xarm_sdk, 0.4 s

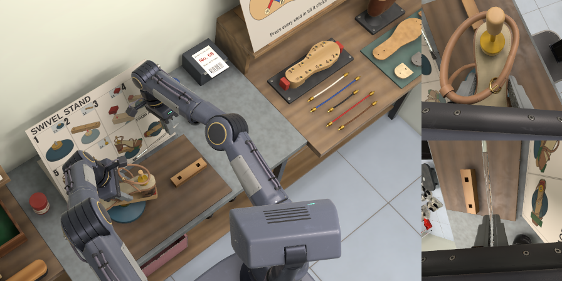R 612 -208 933, -39 -5 -92, 92 5 -39, 4. L 529 11 927, -23 -45 -87, -89 45 0, 50. Base. Camera -161 325 2590, 35 -32 -88, -62 -78 4
right.set_servo_cartesian([612.1, -208.3, 933.3, -156.8, 1.8, 93.8])
right.set_gripper_position(32)
left.set_servo_cartesian([528.7, 11.3, 926.6, -180.0, -30.1, -116.8])
left.set_gripper_position(389)
base.move(0.0, 0.0, 0.0)

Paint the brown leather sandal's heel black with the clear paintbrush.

right.set_servo_cartesian([609.3, -201.8, 930.4, -156.1, 0.2, 92.8])
right.set_gripper_position(0)
left.set_servo_cartesian([528.6, 11.1, 926.0, -180.1, -30.0, -116.8])
left.set_gripper_position(256)
base.move(0.1, -0.1, 0.0)
